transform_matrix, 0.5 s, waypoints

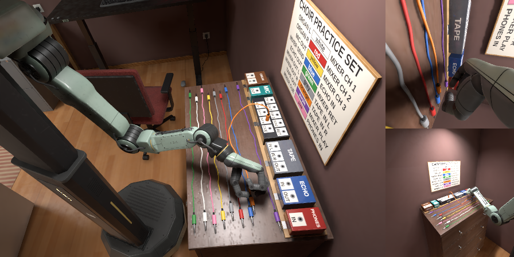R 17 -697 40, -74 -37 -56, 44 -90 1, 6, tips 22 38 128, 24 74 130, 8 52 89, -13 48 79. Base. Camera -319 -712 797, 57 32 -76, 36 -92 -12
matrix: 0.507 0.439 -0.742 0.017 0.234 -0.899 -0.371 -0.697 -0.830 0.014 -0.558 0.040; gripper: 0.006; thumb: 0.022 0.038 0.128; index: 0.024 0.074 0.130; middle: 0.008 0.052 0.089; ring: -0.013 0.048 0.079
base: 0.000 0.000 0.000

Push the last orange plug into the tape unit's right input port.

matrix: 0.504 0.450 -0.737 0.018 0.239 -0.893 -0.381 -0.701 -0.830 0.016 -0.558 0.013; gripper: 0.005; thumb: 0.022 0.038 0.129; index: 0.024 0.073 0.131; middle: 0.008 0.053 0.090; ring: -0.013 0.049 0.080
